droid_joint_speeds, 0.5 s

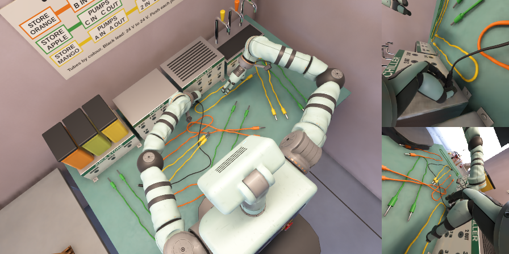R joints 39 83 -21 102 146 -90 -42, 451 -331 147, 12 1 -99, 0 100 1, 81, tips 13 -10 103, 18 89 104, 3 90 105. L joints 95 7 -86 52 100 -37 -27, 575 -189 40, 42 -2 -91, 5 100 0, 0, tips 24 -32 90, 15 -48 92, 5 -38 53. Torso joints 212. Base. Camera 54 115 1104, 36 -17 -92, -64 -76 -10

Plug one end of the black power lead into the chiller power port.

[0.01, -0.01, -0.01, -0.01, 0.00, -0.01, 0.01, 0.00, 0.000, 0.000, 0.000, 0.000, 0.000, 0.000, 0.000, 0.000, 0.000, -0.03, -0.06, 0.08, -0.16, 0.10, -0.05, -0.18, 1.00, 0.000, 0.001, 0.004, 0.000, 0.000, 0.000, 0.000, 0.000, 0.000, 0.000, 0.000, 0.000, 0.000]
